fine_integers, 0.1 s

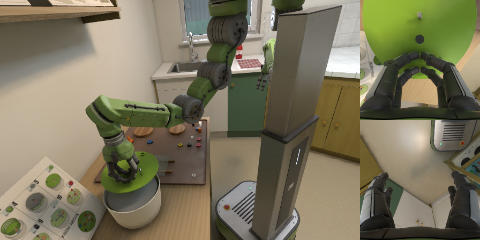R 250 -383 138, 0 0 -100, 0 100 0, 126, tips 18 -74 147, 18 74 147, -18 74 147, -18 -74 147. L 70 708 177, 1 -1 -100, -52 -85 0, 0, tips 18 7 146, 18 -9 146, -18 -8 146, -18 8 146. Base. Camera -460 796 647, 74 -46 -49, -58 -81 -12
25036,-38334,13793,-3,-31412,-6,12610,1842,-7385,14667,1842,7369,14672,-1842,7369,14672,-1842,-7367,14672,7016,70763,17706,30196,-8446,115,0,1845,700,14625,1842,-882,14599,-1842,-799,14608,-1842,810,14597,0,0,0

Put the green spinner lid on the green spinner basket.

25033,-38345,13796,-4,-31413,15,12610,1842,-7381,14668,1842,7362,14674,-1842,7362,14674,-1842,-7362,14675,4151,72430,17162,30454,-7848,49,0,1843,-466,14082,1842,831,13731,-1842,909,13791,-1842,-876,13802,14,-13,-1
